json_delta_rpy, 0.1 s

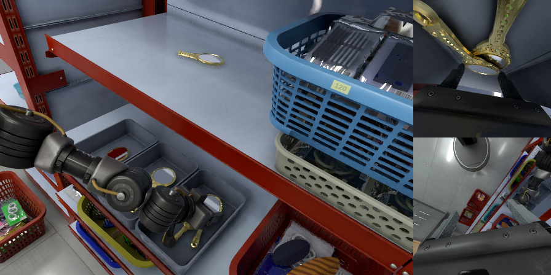R 381 70 1367, 0 0 -100, 0 100 0, 110. L 728 424 857, 60 48 -64, -62 78 0, 75. Camera 608 -7 1472, 15 75 -64, 99 -10 11

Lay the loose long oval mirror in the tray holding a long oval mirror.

{"left": {"position": {"x": -0.6, "y": 0.7, "z": 0.1}, "grip": 0.79}}
